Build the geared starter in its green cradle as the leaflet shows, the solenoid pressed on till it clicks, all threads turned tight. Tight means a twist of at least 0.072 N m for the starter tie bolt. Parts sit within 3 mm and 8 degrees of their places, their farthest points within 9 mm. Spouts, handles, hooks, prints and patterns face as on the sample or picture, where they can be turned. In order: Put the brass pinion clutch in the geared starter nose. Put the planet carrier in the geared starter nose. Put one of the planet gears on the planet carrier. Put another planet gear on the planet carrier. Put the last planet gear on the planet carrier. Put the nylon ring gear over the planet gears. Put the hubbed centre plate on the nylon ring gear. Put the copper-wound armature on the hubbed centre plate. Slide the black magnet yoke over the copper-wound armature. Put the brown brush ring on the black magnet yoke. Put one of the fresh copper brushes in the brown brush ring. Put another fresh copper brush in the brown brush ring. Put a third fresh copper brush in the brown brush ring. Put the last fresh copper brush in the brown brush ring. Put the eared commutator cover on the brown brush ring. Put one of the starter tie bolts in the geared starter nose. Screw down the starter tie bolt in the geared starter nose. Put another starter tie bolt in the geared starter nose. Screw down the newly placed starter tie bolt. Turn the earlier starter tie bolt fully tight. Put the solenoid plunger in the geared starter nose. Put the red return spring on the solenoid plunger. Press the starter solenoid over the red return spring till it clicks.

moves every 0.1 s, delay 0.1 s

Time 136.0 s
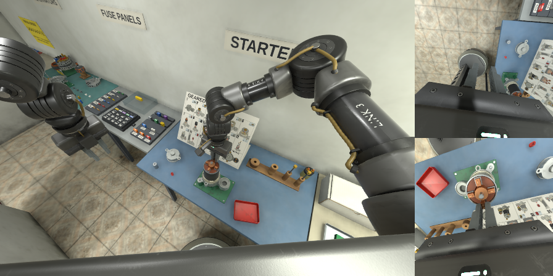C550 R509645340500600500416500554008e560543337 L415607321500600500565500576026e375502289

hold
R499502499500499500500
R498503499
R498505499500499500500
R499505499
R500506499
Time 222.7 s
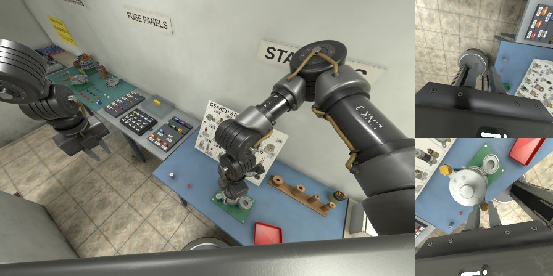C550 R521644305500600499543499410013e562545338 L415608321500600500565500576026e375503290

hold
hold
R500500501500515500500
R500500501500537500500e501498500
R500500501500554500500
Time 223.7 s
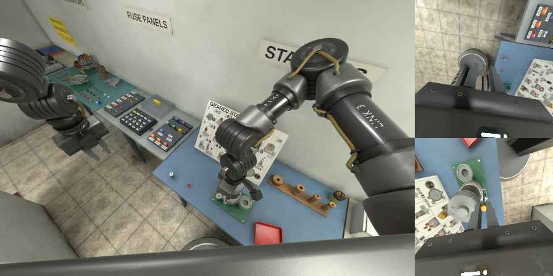C550 R520644305500600499427499432012e562544338 L415608321500600500565500576026e375502289

R500500502500561500500
R500500502500561500500e498498499
R500500502500552499500
R500500502500537499500
R500500501500492500500
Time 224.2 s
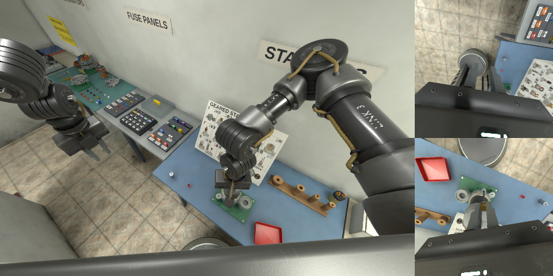C550 R520644305500600499401500514012e562544338 L415608321500600500565500576026e375502290

hold
hold
hold
hold
R500500501500506500500
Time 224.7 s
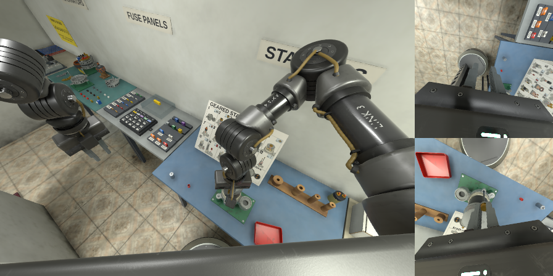C550 R520644304500600499400500497012e562545338 L415608321500600500565500576026e375502290

R500500501500512500500
R500500501500510500500
R500500501500505500500
hold
hold
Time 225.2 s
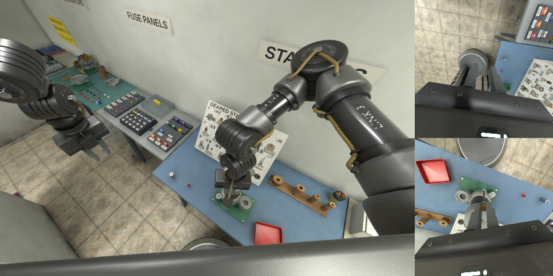C550 R520644304500600499400500507012e562545338 L415608321500600500565500576026e375502290

R500500501500510500500
R500500501500517500500
R500500501500514500500
R500500501500507500500
hold
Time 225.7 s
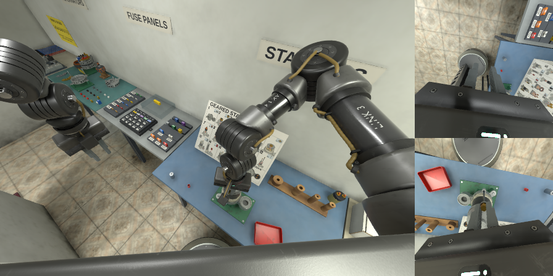C550 R520644304500600499403500522012e563545338 L415608321500600500565500576026e375502290

hold
R500500500501501500510
R500500500501501500509
hold
hold
R500500500500496500500
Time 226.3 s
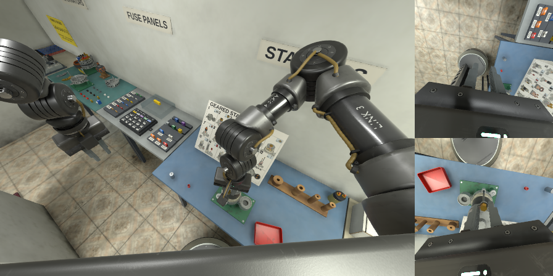C550 R520644304500600499403500524021e562545338 L415608321500600500565500576026e375502289

R500500500500478500500e499498500
R501500500500458500500
R501500500500447500500
R500500500499444500500e497499499
R500500500500443500500
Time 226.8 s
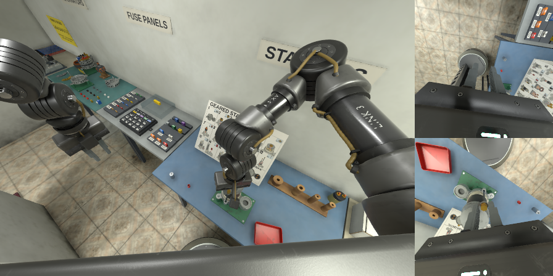C550 R520644304500600499405500467021e562545338 L415608321500600500565500576026e375502289

R500500500500444500500
R500500499500443500500
R500500500500443500500e495498499
R500500500500443500500
R500498500500447500500
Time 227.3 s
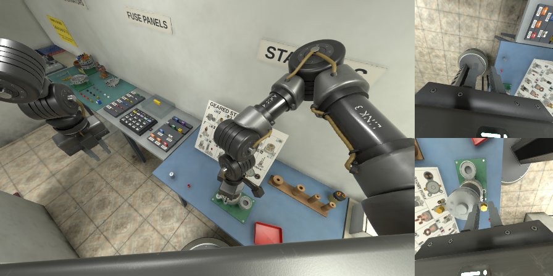C550 R520644305501600500475500403021e560544337 L415608321500600500565500576026e375502289

R500493500500465500500
R501488501500484500500
R504485504500491500500
R507485508500488500500
R509489511500484500500
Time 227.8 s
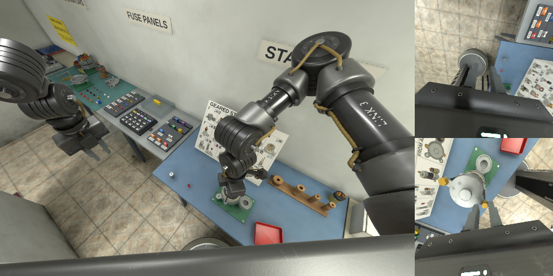C550 R521639306501600500521500402021e563539337 L415608321500600500565500576026e375502289

R509493513500482500500
R510496514500481500500e518492499
R510497514500480500500
R509499513500480500500
R509500512500481500500
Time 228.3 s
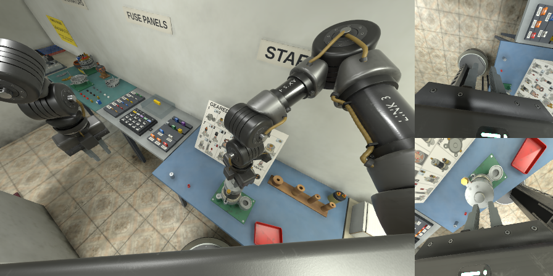C550 R526636312501600501551500414021e572536336 L415608321500600500565500576026e375502289

R510500513500481500500
R510501513500481500500
R510502513500481500500
R510503513499481500500
R510504513499480500500
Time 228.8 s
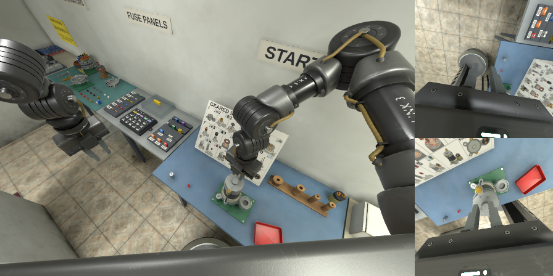C550 R531637319501600501576500436021e580537336 L415608321500600500565500576026e375502289

R509506513500481501500
R507510511500484501500
R506515508500488500500
R503515504e498510501
R501512501500498500500e498507501
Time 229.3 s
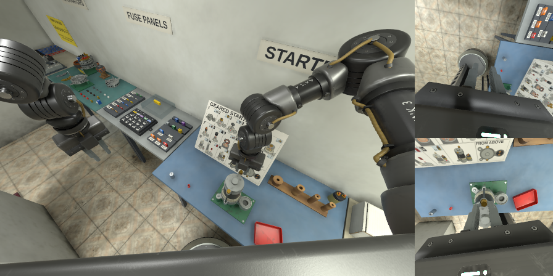C550 R534642324500600500591500459021e584541335 L415608321500600500565500576026e375502289

R499506500
R500502500
hold
R501500500501500500479
hold
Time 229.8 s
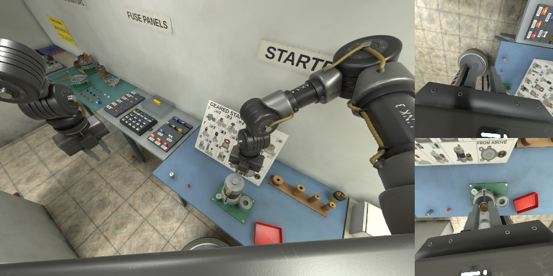C550 R534644324500600500591500459021e584542336 L415608321500600500565500576026e375502289

hold
hold
hold
hold
R500500500499523500500
R500500500499546500500
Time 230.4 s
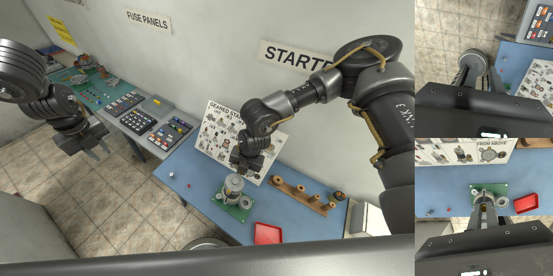C550 R535644324500600501587500450012e585542336 L415608321500600500565500576026e375502289

R499500500500559500500
R499500500500558500500e501504500
R499500500500545500500
R499500500500530500500
R499500501500522500500
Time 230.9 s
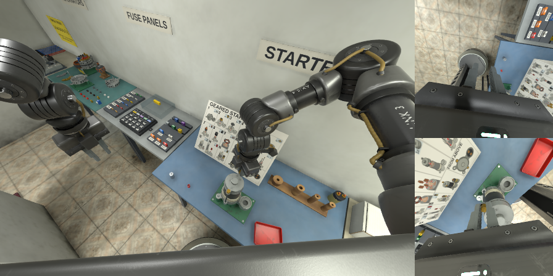C550 R535644324500600500522500402012e585544336 L415608321500600500565500576026e375502289

R499500501500520500500
R499500501500520500500
R499500501500522500500e498500500
R499500501500535500500
R499500501501547500500
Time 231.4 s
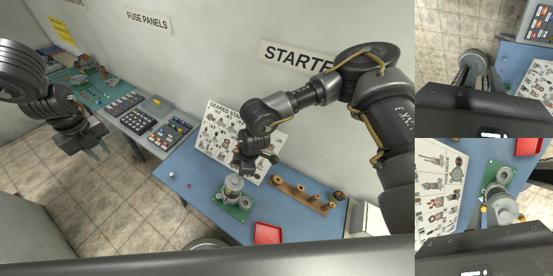C550 R535644324500600500480500402012e586545336 L415608321500600500565500576026e375502290

R499500501501543500500
R499500502500530500500e500501500
R499500502500523500500
R499500502501520500500
R499500502501520500500
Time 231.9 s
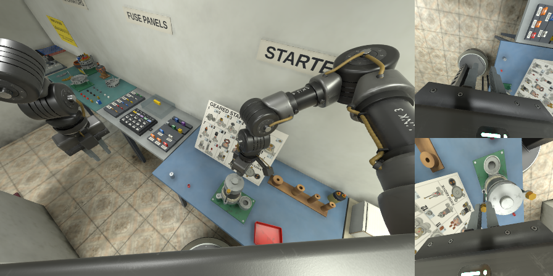C550 R535644324500600500431500427012e586546336 L415608321500600500565500576026e375502290

R499500502501522500500
R499500502501536500500e499501500
R499500502501550500500
R499500502501558500500
R500500502501560500500e502501500
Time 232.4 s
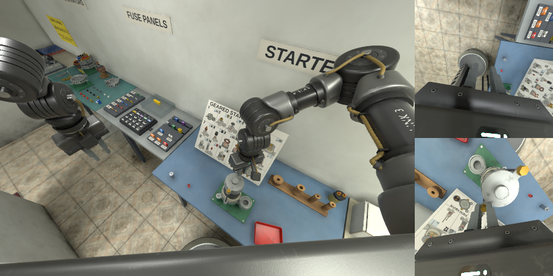C550 R534644324500600500401500487012e587547336 L415607321500600500565500576026e375502289

R500500502501560500500
R500500502501558500500
R500500502501545500500
R501500502501532500500
R501500502501523500500
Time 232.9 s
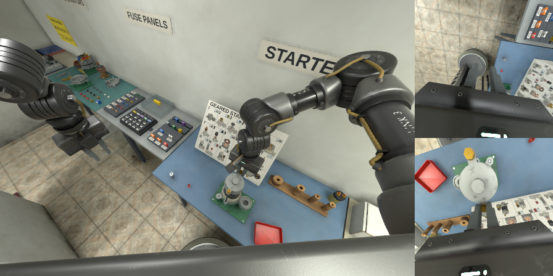C550 R534644324500600500425500566012e588549335 L415608321500600500565500576026e375502289

R501499502501520500500
R501499502500520500500
R501499502500520500500
R501499502501520500500e499497500
R501499502501520500500
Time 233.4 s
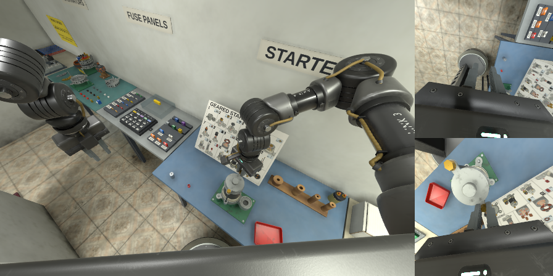C550 R534644324500600500452500588012e588550335 L415608321500600500565500576026e375502289

R501499502500520500500
R501499502500520500500
R501499502500520499500
R502499501500522499500
R502499501501535500500
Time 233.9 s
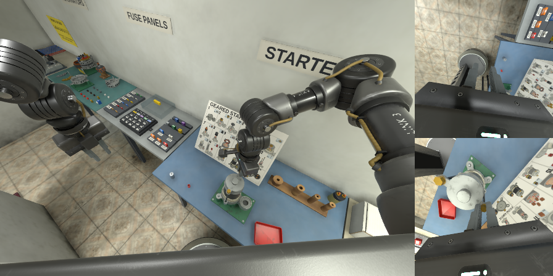C550 R534644324500600500486500599012e588550335 L415608321500600500565500576026e375502290

R501499501501547500500e496491500
R502499501500543500500e495488500
R501500500500483500500e502504500 Le500500500
hold
hold
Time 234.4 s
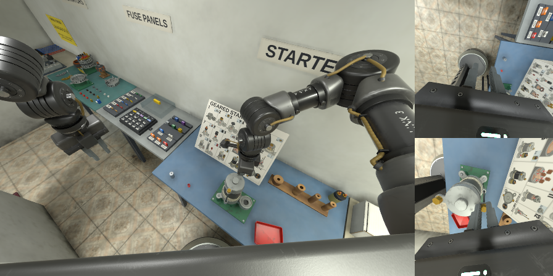C550 R534644324500600500504500600012e589551335 L415608321500600500565500576026e375502289

hold
hold
R501500500500506500500e499495501
R501500500500512500500e495489501 Le500499501
R501500500500511500500
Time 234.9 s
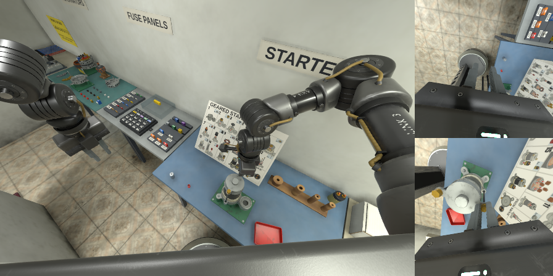C550 R534645324500600500510500600012e588550335 L415609321500600500565500576026e375503290

hold
hold
hold
R501500500500514500500
R501500500500527500500
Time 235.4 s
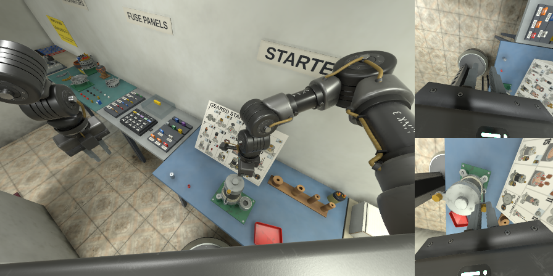C550 R534645324500600500520500598012e588549335 L415609321500600500565500576026e375503290

R501500500500530500500
R500500499500525500500
R500500499500516500500
Re498498500
hold
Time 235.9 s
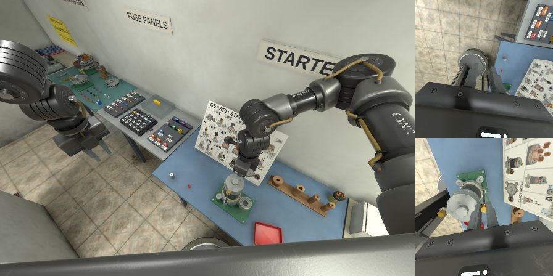C550 R534644324500600501552500585012e588549335 L415608321500600500565500576026e375502289

hold
hold
hold
hold
R500500499500514500500
R500500499499527500500
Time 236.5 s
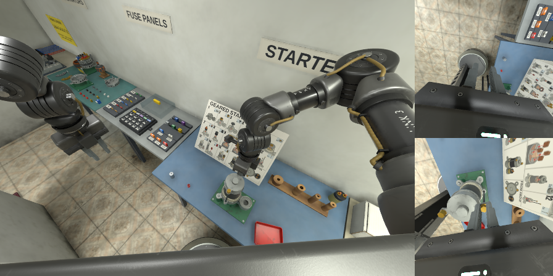C550 R534643324500600501554500584012e587548335 L415607321500600500565500576026e375502289

R500500499499531500500
R500500499500526500500
R500500499500516500500
hold
hold
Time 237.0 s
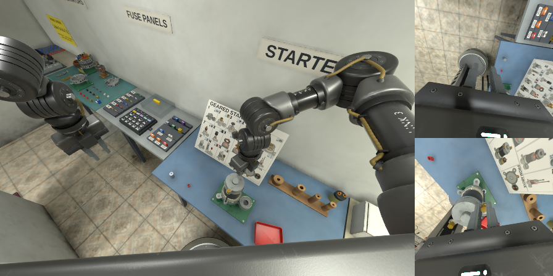C550 R534643324500600500582500558012e588549335 L415607321500600500565500576026e375502289

hold
R500500499500501500510 L497496499
R500499499500501500507 L491493499
R500494499 L477497499
R499488499500500500500 L464506498
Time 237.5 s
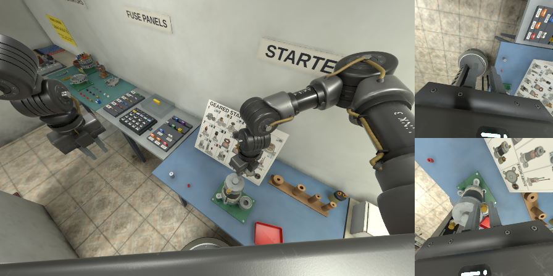C550 R534643324500600500582500557019e588548335 L411605321500600500565500576026e372501286

R493484501500499501500 L453515498
R484484504501498501515 L449522498
R470493507502496501500e473493505 L452527498
R458504510503494502500e462501507 L460528499
R452514511503492503500e456511506 L474523500
